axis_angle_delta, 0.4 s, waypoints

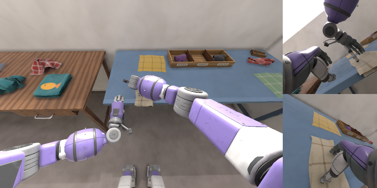R 579 -16 25, 3 -2 -100, 83 -56 3, 89, tips 15 -4 125, 21 101 126, 4 100 125, -13 101 122. L 438 121 71, 77 0 -64, -64 0 -77, 38, tips 15 -21 125, 21 -73 126, 4 -74 126, -13 -74 122. Base. Head 0 54. Camera 122 0 600, 59 0 -81, 0 -100 0

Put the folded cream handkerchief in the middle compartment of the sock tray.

right position: -1.7 -1.2 2.8; rotation: -0.27 -0.61 0.75 11.9; gripper: 8.2; thumb: 0.0 0.6 0.2; index: 0.0 -0.5 0.1; middle: 0.0 -0.3 0.0; ring: 0.0 -0.7 0.0
left position: 0.0 -1.0 -0.2; rotation: 0.05 -0.03 -1.00 1.0; gripper: 4.1; thumb: 0.0 0.1 0.0; index: 0.0 -0.1 0.0; middle: 0.0 -0.1 0.0; ring: 0.0 -0.1 0.0
base: 0.0 0.0 0.0
head: -0.1 0.0
